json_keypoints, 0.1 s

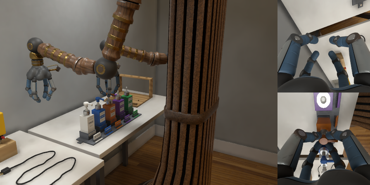R 396 55 211, 0 0 -100, -70 71 0, 22, tips 0 -21 178, 21 0 178, 0 20 178, -20 0 178. L 615 364 234, 0 -1 -100, -91 -43 0, 50, tips 0 35 178, 34 0 179, 0 -35 179, -35 0 179. Base. Camera -548 1271 698, 49 -82 -30, -86 -52 0
{"right": {"points": [395.5, 54.6, 331.5, 410.3, 39.8, 211.5, 380.9, 69.4, 211.5], "thumb": [0.0, -21.5, 178.0], "index": [21.3, -0.1, 177.8], "middle": [-0.3, 19.8, 178.0], "ring": [-20.1, -0.1, 177.7]}, "left": {"points": [614.5, 364.3, 354.4, 582.9, 348.8, 234.4, 646.2, 378.5, 234.3], "thumb": [0.0, 35.0, 178.5], "index": [34.5, 0.0, 178.6], "middle": [0.0, -34.5, 178.7], "ring": [-34.6, 0.1, 178.6]}, "base": [0.0, 0.0, 0.000]}

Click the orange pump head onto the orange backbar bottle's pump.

{"right": {"points": [395.0, 54.4, 330.4, 404.6, 44.7, 210.4, 385.4, 64.1, 210.4], "thumb": [0.0, -14.0, 174.6], "index": [10.2, -0.2, 172.3], "middle": [-0.3, 8.2, 172.5], "ring": [-9.2, -0.1, 172.3]}, "left": {"points": [614.3, 364.0, 354.4, 582.4, 348.5, 234.4, 646.4, 378.6, 234.4], "index": [34.6, 0.0, 178.4], "middle": [0.0, -34.7, 178.4], "ring": [-34.7, 0.0, 178.4]}, "base": [-0.1, -0.1, 0.000]}
